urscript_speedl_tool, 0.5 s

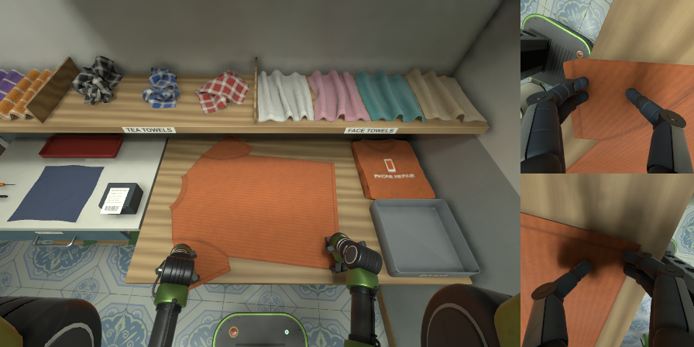R 259 884 254, 0 100 0, 23 0 -97, 45, tips 0 -32 145, 12 30 146, -12 31 146. L -243 883 217, 1 100 -1, -39 1 92, 52, tips 0 35 145, 12 -34 146, -12 -34 146. Base. Head 0 54. Camera 901, 0 81 58, 100 0 0

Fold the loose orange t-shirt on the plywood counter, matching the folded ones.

speedl(in_tool([-0.001, -0.003, 0.001, 0.00, 0.00, 0.00]), a=5) # right
rq_move(182) # right
set_thumb([0.000, 0.010, 0.001]) # right
set_index([0.000, -0.011, 0.000]) # right
set_middle([0.000, -0.011, 0.001]) # right
speedl(in_tool([-0.001, 0.004, 0.003, 0.00, 0.00, 0.00]), a=5) # left
rq_move(169) # left
set_thumb([0.000, -0.012, 0.001]) # left
set_index([0.000, 0.010, 0.001]) # left
set_middle([0.000, 0.010, 0.001]) # left
set_base([0.000, 0.000, 0.000])
set_head([0.00, 0.00])
